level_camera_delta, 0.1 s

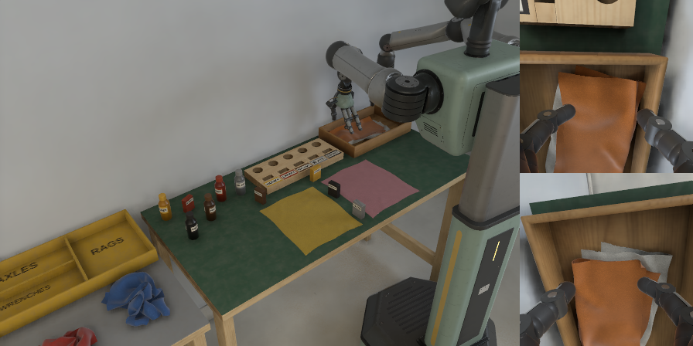R 492 980 1914, -3 100 5, 54 6 -84, 64, tips 0 -42 145, 23 102 129, 0 40 146, -23 101 131. L 298 983 1799, -6 100 8, -53 -10 84, 63, tips 0 41 145, 23 -101 131, 0 -40 146, -23 -102 129. Base. Camera 1083, -3 57 82, 100 6 0

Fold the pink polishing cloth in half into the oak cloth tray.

R495489465499499499501t500499500i500500500m500500500r500503497 L500485467499500499502t500501500i500498499m500499500r500500500 B500500500
